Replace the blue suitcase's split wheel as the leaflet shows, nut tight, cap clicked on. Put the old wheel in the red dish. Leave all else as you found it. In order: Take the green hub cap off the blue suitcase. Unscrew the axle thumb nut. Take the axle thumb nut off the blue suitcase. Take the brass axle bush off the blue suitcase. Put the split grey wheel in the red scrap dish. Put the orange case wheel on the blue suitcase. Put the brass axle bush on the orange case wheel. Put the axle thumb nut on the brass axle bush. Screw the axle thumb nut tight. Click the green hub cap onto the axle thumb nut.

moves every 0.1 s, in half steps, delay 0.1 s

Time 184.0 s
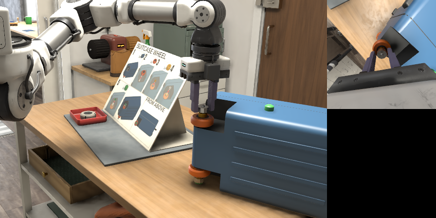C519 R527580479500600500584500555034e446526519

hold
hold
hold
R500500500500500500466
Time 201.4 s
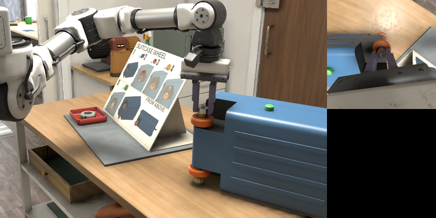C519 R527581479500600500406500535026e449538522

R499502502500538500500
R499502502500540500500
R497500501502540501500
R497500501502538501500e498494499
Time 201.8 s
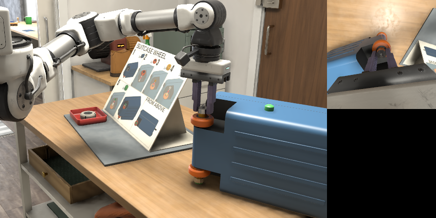C519 R527581479500600500420500560025e449540522

R497500501500538500500e493476496
R497500501500538500500
R497500501500532500500
R497500501500522500500
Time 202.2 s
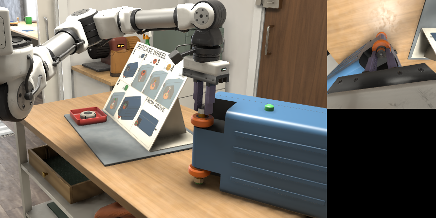C519 R527581479500600500440500580025e448538522

R497500501502516501500
R497500501502514501500
R497500501500514500500
R500500500500496500500
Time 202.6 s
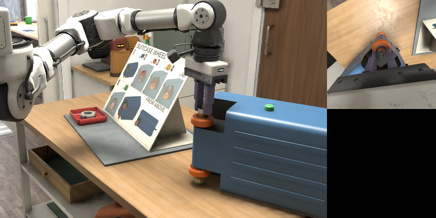C519 R527581479500600500449500586025e449538522

hold
hold
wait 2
R500500500500498500512
hold
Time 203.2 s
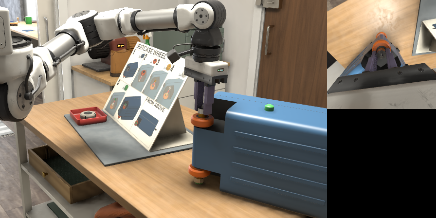C519 R527581479500600500447500585025e449538522

hold
hold
R500492500
R500474500
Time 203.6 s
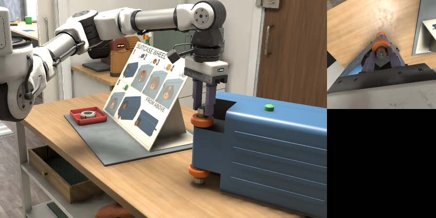C519 R527581479500600500447500585037e449538522

R506460499
R514456497
R535464495
R566478489
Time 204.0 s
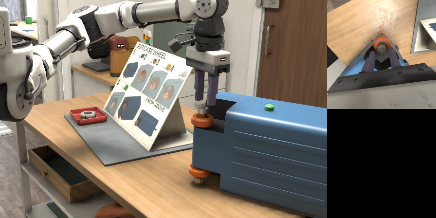C519 R530573479500600500446500584037e453534519

R589490486
R600498483
R600502483500500500500
R596502483
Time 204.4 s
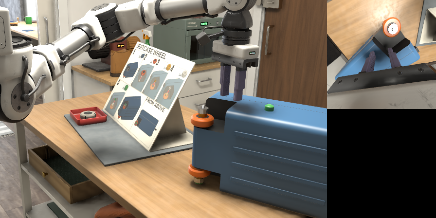C519 R549571475499600500447500585037e471533509

R585502485
R563502489
R538500494
hold
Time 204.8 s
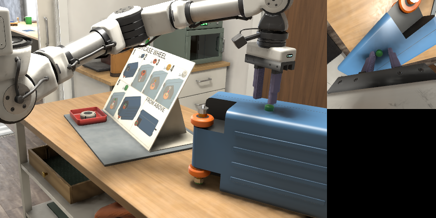C519 R565571472499600500447500585037e482533500

hold
R502500501
hold
hold
